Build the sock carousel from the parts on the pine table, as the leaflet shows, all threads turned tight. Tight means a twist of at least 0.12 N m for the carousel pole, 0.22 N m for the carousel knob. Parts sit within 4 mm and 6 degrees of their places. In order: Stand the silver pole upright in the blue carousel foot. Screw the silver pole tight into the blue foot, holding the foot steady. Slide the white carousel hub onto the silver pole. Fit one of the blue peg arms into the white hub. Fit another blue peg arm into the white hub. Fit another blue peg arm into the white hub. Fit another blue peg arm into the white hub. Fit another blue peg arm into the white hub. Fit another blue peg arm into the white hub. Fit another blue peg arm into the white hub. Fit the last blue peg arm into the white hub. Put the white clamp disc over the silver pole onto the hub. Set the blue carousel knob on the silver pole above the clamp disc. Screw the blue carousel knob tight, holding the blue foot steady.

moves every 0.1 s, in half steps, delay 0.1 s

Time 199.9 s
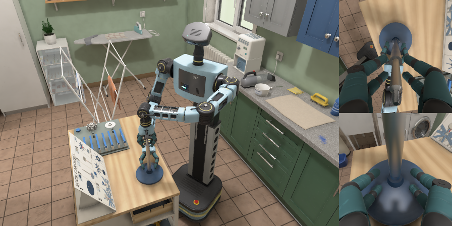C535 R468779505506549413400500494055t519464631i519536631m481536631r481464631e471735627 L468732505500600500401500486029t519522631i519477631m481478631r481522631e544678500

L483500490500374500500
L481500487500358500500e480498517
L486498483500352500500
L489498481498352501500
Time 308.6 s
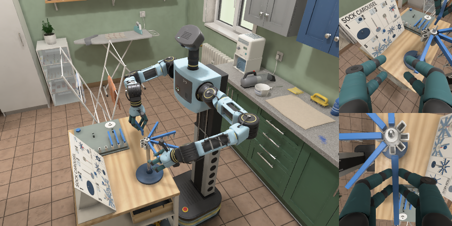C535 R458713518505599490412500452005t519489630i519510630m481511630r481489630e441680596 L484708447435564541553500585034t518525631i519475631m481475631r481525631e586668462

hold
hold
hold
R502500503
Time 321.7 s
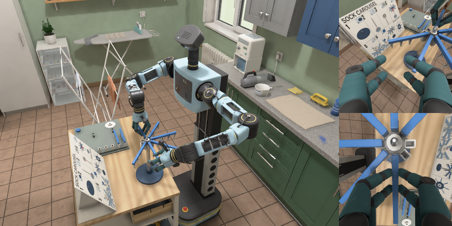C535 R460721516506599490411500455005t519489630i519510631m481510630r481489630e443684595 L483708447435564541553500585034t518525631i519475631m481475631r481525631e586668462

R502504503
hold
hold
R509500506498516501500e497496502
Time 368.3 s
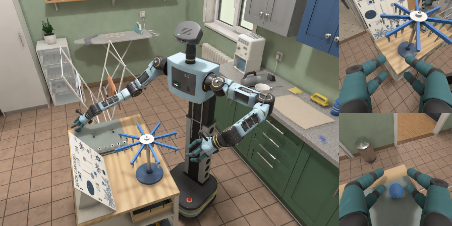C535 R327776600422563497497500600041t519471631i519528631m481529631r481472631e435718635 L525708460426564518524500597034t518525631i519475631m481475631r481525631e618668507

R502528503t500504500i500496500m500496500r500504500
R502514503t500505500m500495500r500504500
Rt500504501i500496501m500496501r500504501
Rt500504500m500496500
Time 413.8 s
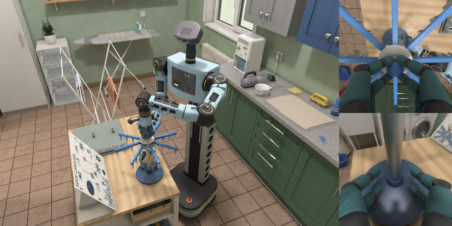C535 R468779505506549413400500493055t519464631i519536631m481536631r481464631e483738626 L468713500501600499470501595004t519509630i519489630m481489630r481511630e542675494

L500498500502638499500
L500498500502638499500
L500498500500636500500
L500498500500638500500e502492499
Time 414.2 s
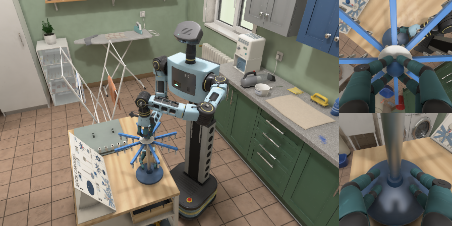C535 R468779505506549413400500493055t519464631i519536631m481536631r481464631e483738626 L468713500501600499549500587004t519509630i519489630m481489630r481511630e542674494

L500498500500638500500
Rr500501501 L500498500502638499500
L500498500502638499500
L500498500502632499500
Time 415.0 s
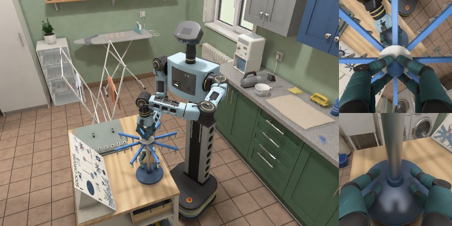C535 R468779505507549413400501493055t519464631i519536631m481536631r481464631e483738626 L468713500500600499589500454004t519509630i519489630m481489630r481511630e543672494

L500498500500606500500
L500498500500608500500
L498498501500608500500
L498498501499608498500i501520490m501518491r501479489e498494501
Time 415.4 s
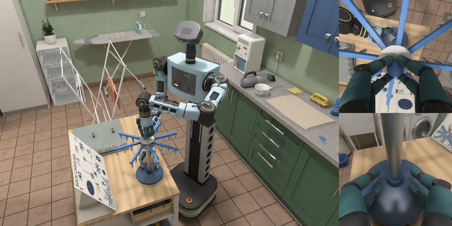C535 R468779505507549413400501493055t519464631i519536631m481536631r481464631e483738626 L468713500500600500545500411004t519509630i519488630m481489630r481511630e543672494

L501498502499608498500
L501498502500608500500
Rr500500499 L500498500502608499500
L500498500502594499500
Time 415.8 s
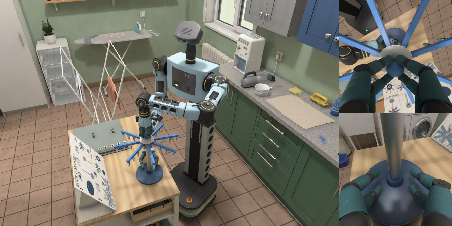C535 R467779505507549413400501493055t519464631i519536631m481536631r481464631e483738626 L468713500500600499483499401004t520508630i519488630m481490629r481511630e543672494

R501500502500500500500 L501500502500478500500
Rr500501500 L502498499t497492495i500520490r500482490
Lt497490495i500522489m500514492r500481490
hold
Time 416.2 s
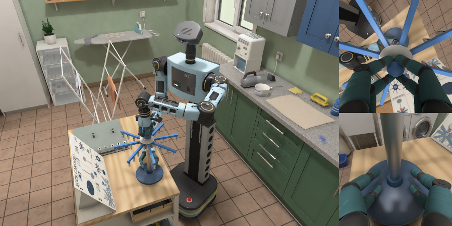C535 R467779505507549413400500493055t519464631i519536631m481536631r481464631e483738626 L468713500500600500482500402003t521507629i519488630m481493629r481506629e543672494

L503498500
L503498500498502501500
R501506502 L503498500498518501500
R501510502r500499500 L503498500500536500500
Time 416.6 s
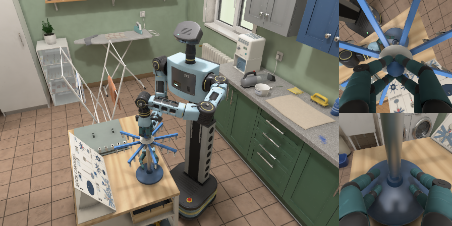C535 R467779505507549413400500493055t519464631i519536631m481536631r481464631e483738626 L468713500500600500483500402003t521507629i519488630m481493629r481506629e543672494

L503498500500548500500
Rr500500501 L502498499500548500500e502490499
L502498499500532500500
Rr500500501
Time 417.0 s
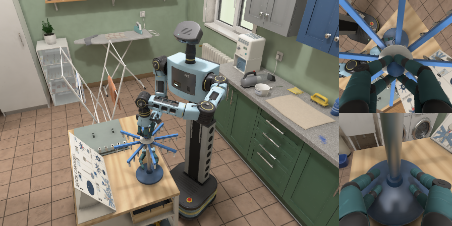C535 R467779505507548413400500493055t519464631i519536631m481535631r481464631e483738626 L468713500500600499458500409001t522504629i519487630m481495628r481508629e543672494

Rm500500501
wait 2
Rm500501500 L502498499500516500500
L502498499500532500500
L502498499500544500500
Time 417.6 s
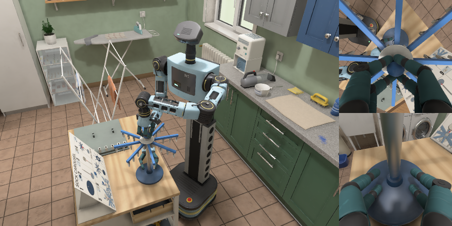C535 R467779505507548413400500493055t519464631i519536631m481535631r481464631e483738626 L468713500501600499454500411000t522503628i519487630m481495628r481508629e543671494

L502496499500544500500
L502496499500532500500
Rr500499500
Li500523489m500513493r500480490
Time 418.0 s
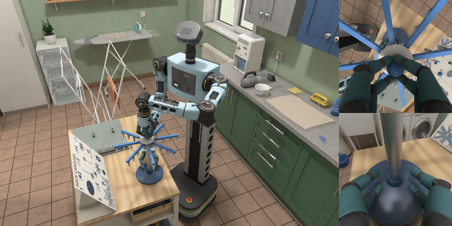C535 R467779505507548413400501492055t519464631i519536631m481536631r481464631e483738626 L468714500501600500435500424000t522502628i519487630m481496628r481508629e543671494

Rm500501500
hold
Lt497493496
Lt497499498i500515493m500505496r500489494
Lt497511502i500500499m500490502r500504500
Lt497519503i500489501m500480503r500516501
Lt497520503i500487500m500478503r500517501
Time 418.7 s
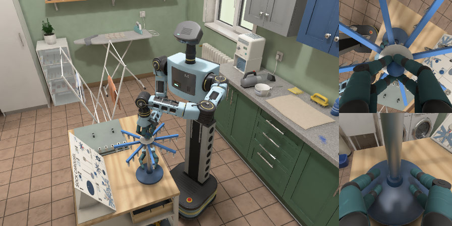C535 R467779505507548413400500492055t519464631i519536631m481536631r481464631e483738626 L468713500501600500433500425001t522504628i519487630m481496628r481509630e543671494

Rm500502500 L502496499t497522503i500487501m500475504r500516501
Rm500502500 Lt498510500i500493500r500507500
Lt499502500i500499500m500496500r500501500
Lm500502500
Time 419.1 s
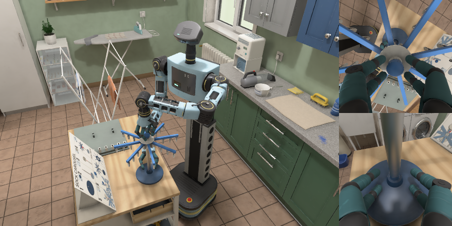C535 R468779505507548413400501492055t519464631i519536631m481536631r481464631e483738626 L468713500500600499433500426037t519527631i519474631m481472631r481526631e543671494

hold
Rr500498501 Lt500499500
hold
Lm500501500
Rm500501501
L500496500
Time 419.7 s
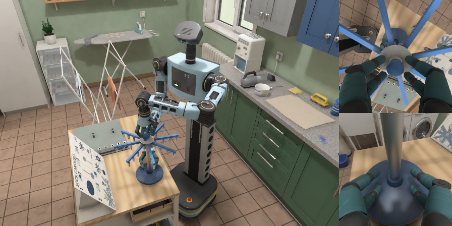C535 R467779505507548413400501492055t519464631i519536631m481536631r481464631e483738626 L468713500500600499433500426035t519525631i519474631m481475631r481525631e543671494

L502476499
L502454499
Rr500498500 L502438499
Rm500502500 L502436499e493464505
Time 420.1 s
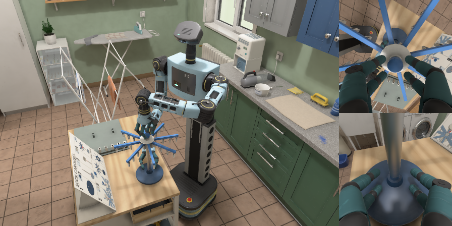C535 R467779505507548413400501492055t519464631i519536631m481536631r481464631e483738626 L468708500500600500433500426035t519525631i519474631m481475631r481525631e543670494

L500454500e495468503
L500476500
hold
Rr500497501
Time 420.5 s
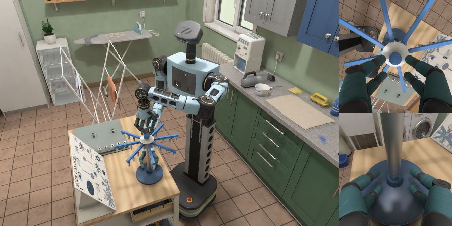C535 R467779505507548413400500493055t519464631i519536631m481536631r481464631e483737626 L468701500500600499433500426035t519525631i519474631m481475631r481525631e542665494

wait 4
Rr500497500 L500500500
hold
hold
R501492512503500500500 L515498480508494511500t500512500i500488500m500488500r500512500
R503476528 L529496458516486523500t500513500m500487500r500513500
R501468556504502502500 L542494441523480533500t500510500
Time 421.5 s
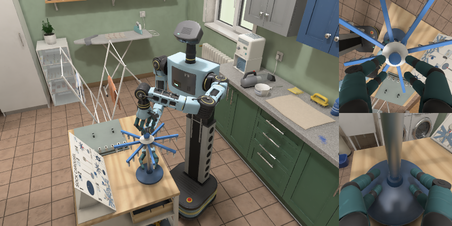C535 R467779505507549413400501492055t519464631i519536631m481536631r481464631e483737626 L468701499499600500433500426039t519528631i519472631m481473631r481527631e543665494

R500468583m500499500r500501500 L546494440524478534500i500495500
R498478607m500499500 L545494443524478534500
R493486621r500502500 L544494444523478533500
R490492627 L544494441523478533500
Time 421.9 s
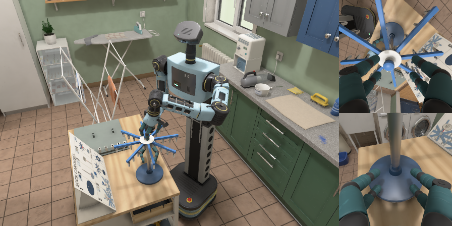C535 R467774517506551414400500493055t519464631i519536631m481537631r481463631e487738638 L475700489479597513443498418059t519538631i519463631m481462631r481538631e559670489

R490494627 L548494439523478533500
R493492628 L558494437522478534500e598520504
R494486627 L567492435522476534500e603514510
R494470622 L580488433522476534500e605508516
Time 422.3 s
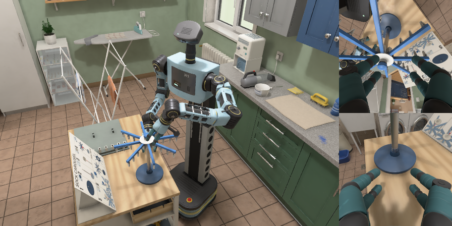C535 R465773539506551414400500493055t519464631i519536631m481537631r481464631e486735658 L482699479459588522454500411059t519538631i519462631m481462631r481538631e575675488

R494456609 L591486431520476535500
R496460574 L599486429519474533500
L596486432518476532500
L568488451513482522500
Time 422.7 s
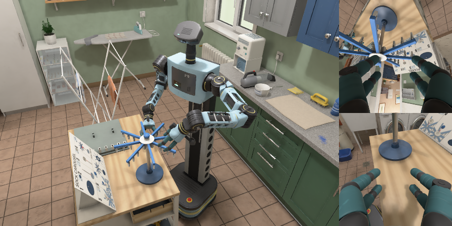C535 R464767557506551414400499493055t519464631i519536631m481537631r481464631e484726677 L497697467438575524467503406059t519538631i519462631m481462631r481538631e594676492

L536494474
hold
hold
hold
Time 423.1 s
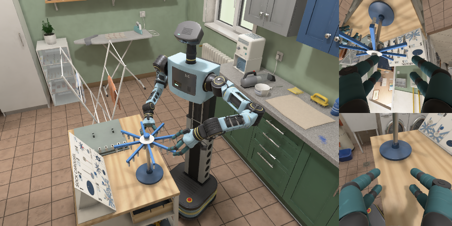C535 R464767558506551414400500493055t519464631i519536631m481537631r481464631e483726678 L506696460429567523474506404059t519538631i519462631m481462631r481538631e602675495

hold
hold
R502500503 L501498504
R502500503 L502498506
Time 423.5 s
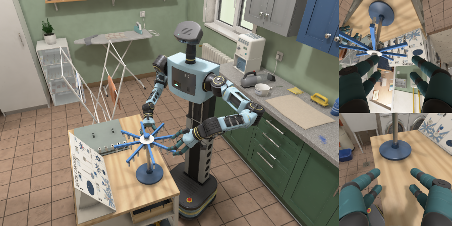C535 R464767558506550414400500493055t519464631i519536631m481537631r481464631e483726678 L505695460429567523474506404059t519538631i519462631m481462631r481538631e602675495

hold
hold
hold
hold
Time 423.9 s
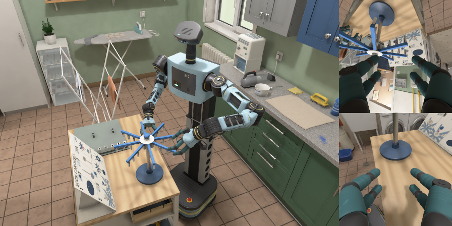C535 R464767558506550414400500493055t519464631i519536631m481537631r481464631e483725678 L506695461429567523474506404059t519538631i519462631m481462631r481538631e602675495

hold
hold
hold
hold
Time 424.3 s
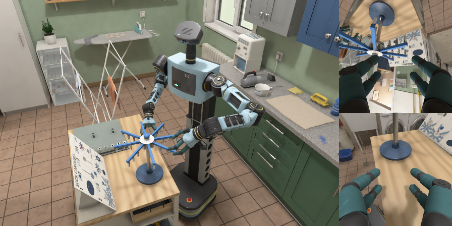C535 R464767558506550414400500493055t519464631i519536631m481537631r481464631e483725678 L506695461430567523474506404059t519538631i519462631m481462631r481538631e602675495

hold
hold
hold
hold
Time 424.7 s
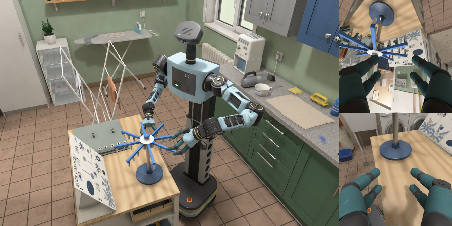C535 R464767558506550414400500493055t519464631i519536631m481537631r481464631e483725678 L506695461430567523474506404059t519538631i519462631m481462631r481538631e602675495

done
